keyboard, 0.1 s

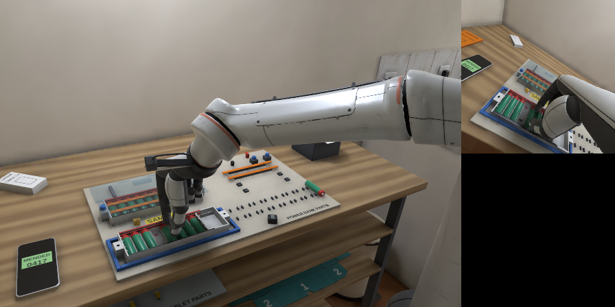R -106 487 635, -8 99 -7, -48 3 88, 9, tips 21 45 176, 22 89 178, 9 63 105, -14 57 93, -30 56 85. Base. Camera 1360, 2 45 89, 100 -4 0

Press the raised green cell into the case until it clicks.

> d14 r2 w8 e4 x9 thumb 1 10 -3 index 1 -9 -3 middle 0 0 -2 ring 0 0 -1 little 0 0 -2
